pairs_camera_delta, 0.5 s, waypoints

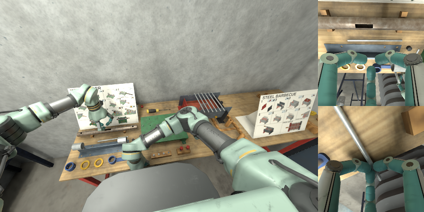R -115 351 636, 0 69 72, 64 55 -53, 4, tips 0 -9 131, 12 7 132, -7 2 131. L -330 125 670, 2 77 64, 76 -42 48, 18, tips 0 17 133, 15 -8 132, -15 -8 132. Base. Camera 1522, 0 -69 -72

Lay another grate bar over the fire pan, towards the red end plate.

R: position x=+0 y=+0 z=+0 rotation rx=+0.1 ry=+0.0 rz=+0.0 grip=+20 thumb thumb_x=+0 thumb_y=-10 thumb_z=+2 index index_x=+6 index_y=+4 index_z=+1 middle middle_x=-10 middle_y=+8 middle_z=+1 | L: position x=+1 y=+0 z=+0 rotation rx=+0.0 ry=+0.0 rz=+0.0 grip=+1 thumb thumb_x=+0 thumb_y=+0 thumb_z=+0 index index_x=+0 index_y=+0 index_z=+1 middle middle_x=+0 middle_y=-1 middle_z=+0 | base forward=+0 left=+0 turn_left=-0.1
